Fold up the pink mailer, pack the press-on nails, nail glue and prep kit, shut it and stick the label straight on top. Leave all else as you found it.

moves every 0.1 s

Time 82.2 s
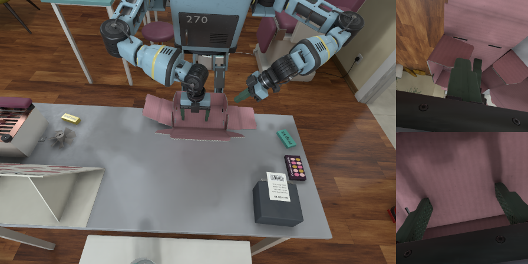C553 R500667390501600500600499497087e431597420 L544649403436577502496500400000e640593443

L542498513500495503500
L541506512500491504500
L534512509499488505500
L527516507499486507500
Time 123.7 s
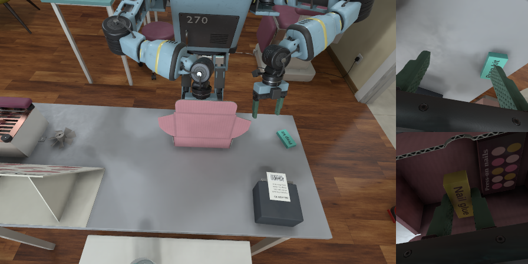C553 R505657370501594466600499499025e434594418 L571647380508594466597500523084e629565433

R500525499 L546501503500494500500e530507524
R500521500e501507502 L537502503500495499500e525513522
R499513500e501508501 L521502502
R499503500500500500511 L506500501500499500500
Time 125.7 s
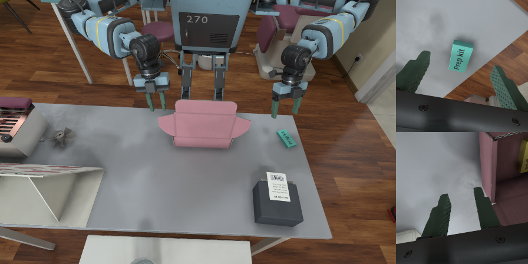C553 R464640378513595471599487503033e393587438 L587647381510594467595500530084e639568443

R455496505502498497500e473497529
R464497504501499497500
R480497502501500498500
hold
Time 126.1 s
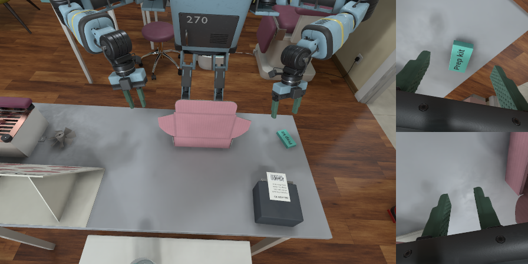C553 R448639380518595474598482504033e384586449 L587648381510594467595500530084e640569443

hold
R500501500
L500501498
L503508489
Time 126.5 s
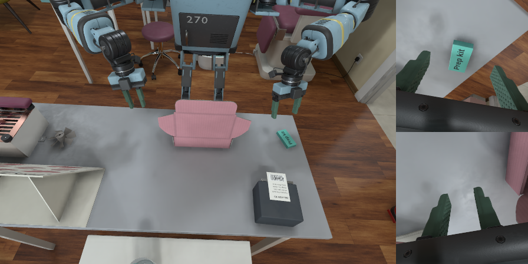C553 R448639380518595474598482504033e384586449 L587648381510594467595500530084e639569443

L507515480500499500500
L509521474
L509523473
L507523479
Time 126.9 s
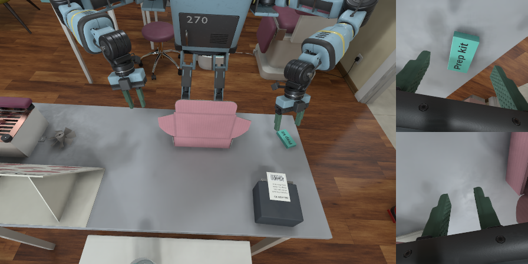C553 R448639380518595474598483504033e384586449 L591656371511594467595500531084e636573438

L504522486500499500476
L502521490e491508491
L502519493e492505493
L502511496e496504497
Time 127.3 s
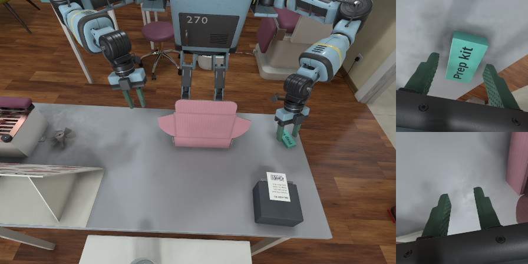C553 R448639380518595474598483504033e384586449 L592666366511594468595500531060e632577434

hold
hold
L500500501500500500477
hold
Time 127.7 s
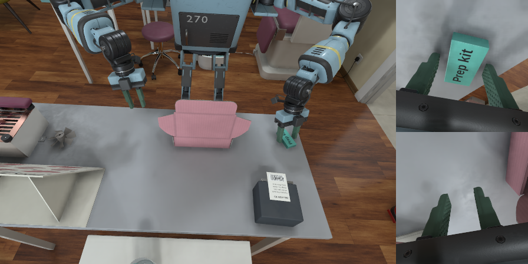C553 R448639380518595474598483504033e384586449 L592666366511594467595500531060e632578434

hold
L500500500
hold
L500495500
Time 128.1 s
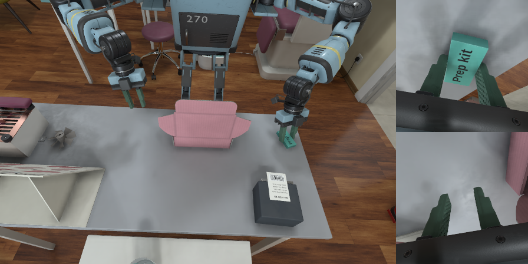C553 R448639380518595474598483504033e384586449 L592666366511594467595500531039e632578434

L499489500500500500497
L500476500
L500468500
L499478500
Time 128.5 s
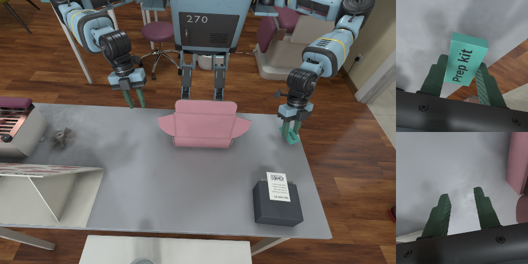C553 R448639380518595474598482504033e384586449 L592657366511594467595500531039e634574436

L500493500
hold
hold
hold
hold
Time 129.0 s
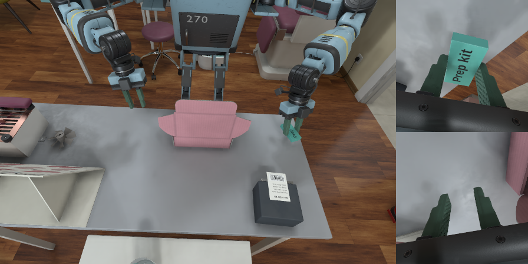C553 R448639380518595474598483504033e384586449 L592655366511594467595500531039e634573436

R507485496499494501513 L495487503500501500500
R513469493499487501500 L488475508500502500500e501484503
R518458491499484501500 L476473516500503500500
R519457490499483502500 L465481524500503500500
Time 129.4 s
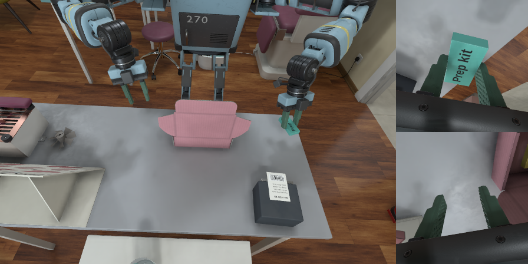C553 R453628377521595476597484519046e387582445 L587647369510594467596500529039e634568437

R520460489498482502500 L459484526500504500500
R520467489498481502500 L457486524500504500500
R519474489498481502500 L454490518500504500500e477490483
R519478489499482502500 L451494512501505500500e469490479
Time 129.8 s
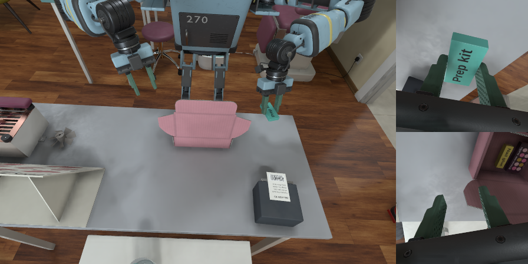C553 R462612372524595479588488547046e395577437 L567641379508594466597500523040e627564432

R519482489499482502500 L450496508501505500500e465494478
R520483489498482501500e520488485 L449497505500505500500e463496478
R520485490498482501500 L449498505500505500500e460498480
R519484490498482502500 L449497505500505500500e461498483
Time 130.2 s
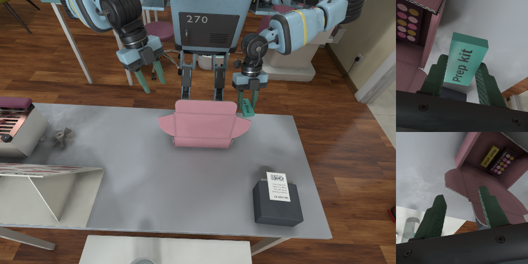C553 R470605368527595484572491569046e404572430 L545639381506594466599499516039e611562422

R519485489498482502500 L449499505500505500500e460500485
R520483489498482501500 L449497503500505501500e459499488
R520486489498482502500 L450499503500505501500
R520489489498482502500 L449501500500505500500
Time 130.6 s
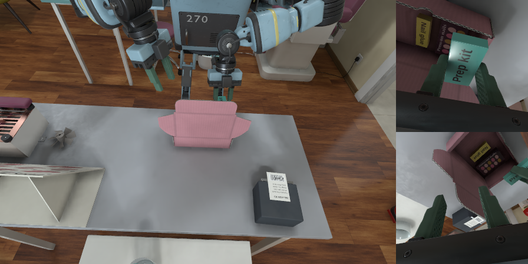C553 R479598363528595490550495587046e415568424 L522638382503594465600500508039e592562416

R519495490499482502500 L452507493500505500500
R519496489498481502500 L452509485500505500500e456511496
R519503489498482502500 L455513480500505500500
R520508489498482501500 L459517480499504501500
